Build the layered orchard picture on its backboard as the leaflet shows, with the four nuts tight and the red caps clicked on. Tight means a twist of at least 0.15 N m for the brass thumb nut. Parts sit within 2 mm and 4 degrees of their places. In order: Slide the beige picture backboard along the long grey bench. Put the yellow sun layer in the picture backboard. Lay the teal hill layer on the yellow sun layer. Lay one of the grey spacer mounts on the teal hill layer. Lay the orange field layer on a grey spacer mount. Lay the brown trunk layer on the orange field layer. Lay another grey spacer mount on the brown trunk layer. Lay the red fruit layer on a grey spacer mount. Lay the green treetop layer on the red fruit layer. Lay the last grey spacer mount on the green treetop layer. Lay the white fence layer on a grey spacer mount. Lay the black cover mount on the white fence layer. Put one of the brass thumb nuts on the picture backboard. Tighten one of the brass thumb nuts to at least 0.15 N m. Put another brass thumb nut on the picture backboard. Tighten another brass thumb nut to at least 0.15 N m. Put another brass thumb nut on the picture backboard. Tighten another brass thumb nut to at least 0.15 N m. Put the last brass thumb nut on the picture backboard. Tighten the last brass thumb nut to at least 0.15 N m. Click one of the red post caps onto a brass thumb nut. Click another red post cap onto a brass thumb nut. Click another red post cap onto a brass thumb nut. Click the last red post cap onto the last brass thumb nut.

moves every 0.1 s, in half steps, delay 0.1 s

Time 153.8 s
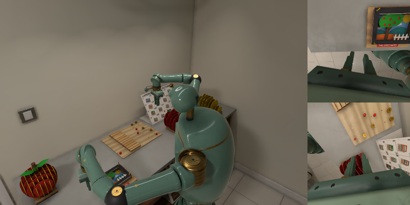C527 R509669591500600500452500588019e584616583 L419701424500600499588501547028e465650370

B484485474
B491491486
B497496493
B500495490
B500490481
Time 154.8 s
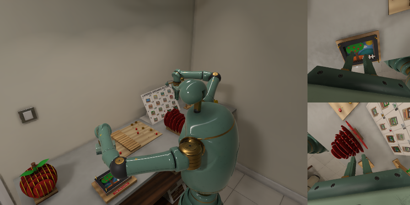C527 R546669613500600500471500596019e615616591 L425701467500600500596500528028e459650403

B498464429
B498462425
B498461423
B498461423
B498461424
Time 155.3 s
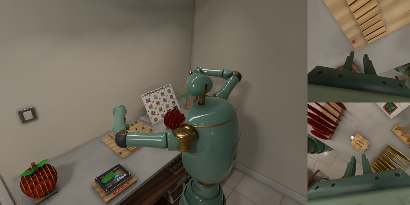C527 R602669635500600500501500600019e666616592 L443701532500600500600500498028e456650466

B498462427
B499465431
B499468437
B499471444
B499476453
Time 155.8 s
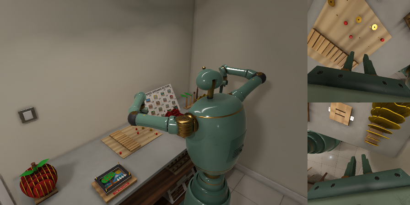C527 R655669639500600500527500596019e703616582 L474701582499600500596501472028e469650513

B500481463
B500486473
B500492484
hold
hold
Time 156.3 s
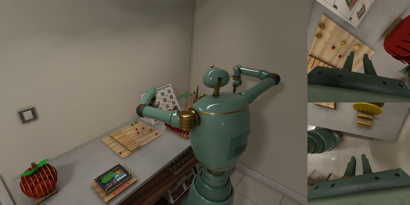C527 R676669637500600500537500593019e715616576 L491700599499600500592501462028e476650528

L486524489500498500500 B500500500
L477548481500496498500
L479554481500496498500
L484550487500494500506
L491550492500492500500
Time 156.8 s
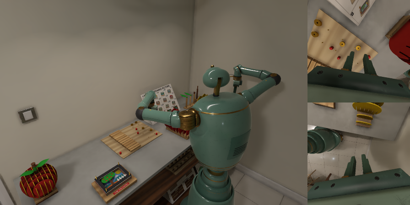C527 R676669637500600500537500593019e715616576 L487709597500600500593500463028e475655525

L497548495500492500500
L498548498502494500500
L500548500502496500500
L500540500
L500530500
